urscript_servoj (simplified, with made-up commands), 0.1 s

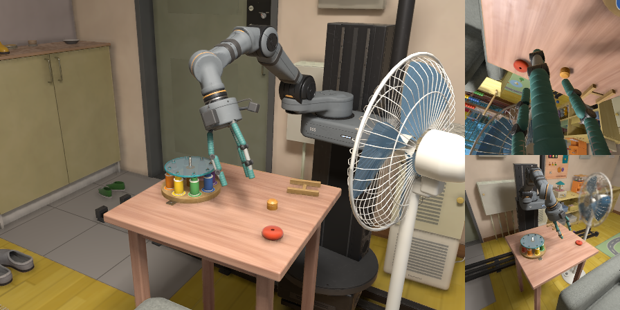R joints 29 -29 45 65 5 82 -21, 670 60 113, 5 45 -89, -20 -87 -45, 78. Torso joints 627. Base. Camera 1428 682 550, -71 -61 -36, -65 76 0
servoj([0.4986, -0.5059, 0.7802, 1.1413, 0.0866, 1.4299, -0.3630])
rq_move(100)
set_torso([0.627])
set_base([0.000, 0.000, 0.0000])

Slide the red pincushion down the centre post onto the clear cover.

servoj([0.4096, -0.5053, 0.7965, 1.0846, -0.0313, 1.4117, -0.3081])
